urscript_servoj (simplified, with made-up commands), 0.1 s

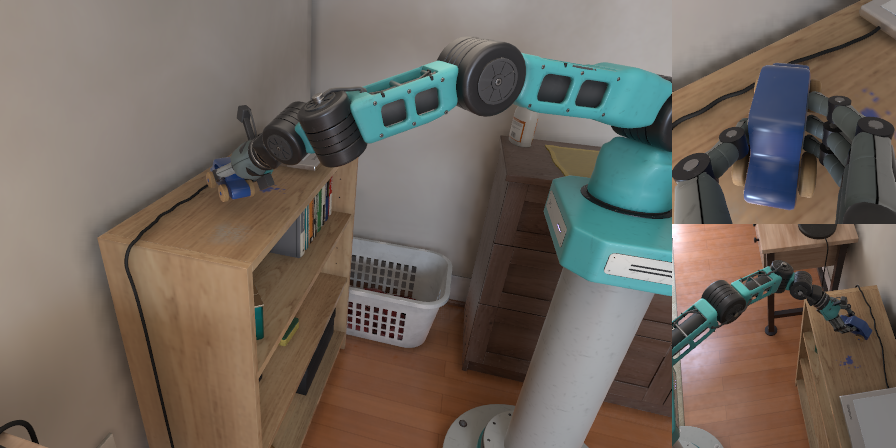R joints -33 75 42 52 19 116, 756 200 325, 72 -43 -55, -51 -86 0, 34, tips 0 -28 121, 19 23 123, 0 21 123, -19 19 123. Camera 362 898 638, 23 -85 -47, -96 -28 4
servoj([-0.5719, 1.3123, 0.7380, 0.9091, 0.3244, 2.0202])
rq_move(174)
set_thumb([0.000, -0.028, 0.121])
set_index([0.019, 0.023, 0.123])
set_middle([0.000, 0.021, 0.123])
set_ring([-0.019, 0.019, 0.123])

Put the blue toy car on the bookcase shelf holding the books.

servoj([-0.5744, 1.2767, 0.8267, 0.8874, 0.2817, 2.0574])
rq_move(209)
set_thumb([0.000, -0.010, 0.116])
set_index([0.019, 0.009, 0.119])
set_middle([0.000, 0.009, 0.120])
set_ring([-0.019, 0.011, 0.121])
